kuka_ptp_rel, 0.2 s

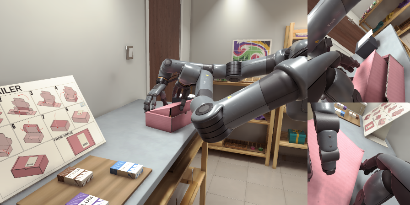R joints 65 32 -41 54 94 -77 -47, 690 -113 916, -14 7 -99, 30 95 2, 96, tips 17 -18 118, 29 106 123, 6 107 125, -18 107 121. L joints 49 33 -53 111 42 -55 11, 564 -98 971, 29 -15 -94, -40 88 -26, 96, tips 17 13 122, 29 -106 123, 6 -107 125, -18 -107 121. Torso joints 632. Base. Camera 173 938 1240, 45 -86 -24, -89 -46 -1

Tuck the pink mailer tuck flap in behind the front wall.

R: PTP_REL {A1 -0.01, A2 0.02, A3 -0.02, A4 0.10, A5 -0.02, A6 0.02, A7 0.08}
L: PTP_REL {A1 0.31, A2 -0.18, A3 -0.44, A4 -0.30, A5 0.29, A6 -0.75, A7 -0.07}
L: GRIP(87.3)
